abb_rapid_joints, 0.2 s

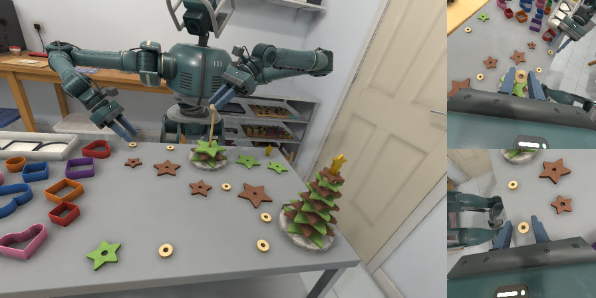R joints 112 91 -120 124 -56 57 -62, 346 -247 846, 11 70 -70, 99 -15 0, 40. L joints 121 45 -101 117 -67 45 1, 422 20 1010, 25 -67 -70, -94 -35 0, 26. Torso joints 257. Base. Camera 1021 -86 1205, -84 22 -50, 17 98 15
T_ROB_R: MoveAbsJ [112.4,91.3,-120.1,124.2,-55.8,56.7,-62.0], vmax, fine, tool0;
T_ROB_R: g_MoveTo 40.0;
T_ROB_L: MoveAbsJ [120.6,45.2,-101.0,117.4,-66.6,44.7,0.8], vmax, fine, tool0;
T_ROB_L: g_MoveTo 26.3;
Set_torso [256.9];
Set_base [0.0,0.0,0.0];

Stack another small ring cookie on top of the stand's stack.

T_ROB_R: MoveAbsJ [112.5,91.3,-119.9,124.2,-55.8,56.9,-61.8], vmax, fine, tool0;
T_ROB_L: MoveAbsJ [121.1,45.1,-103.4,118.1,-67.0,42.7,0.6], vmax, fine, tool0;
T_ROB_L: g_MoveTo 23.5;
Set_torso [255.4];
